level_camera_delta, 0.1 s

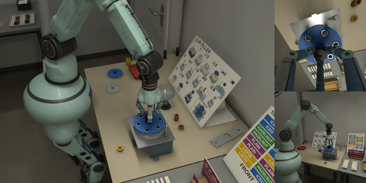R 38 755 793, 1 100 0, 87 -1 -49, 27, tips 0 -22 146, 19 11 146, -19 11 146. Base. Camera 1727, -1 62 78, 100 2 0

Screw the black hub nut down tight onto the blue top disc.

R500499500501553499485t500520490i476487485m524486485 B500500500
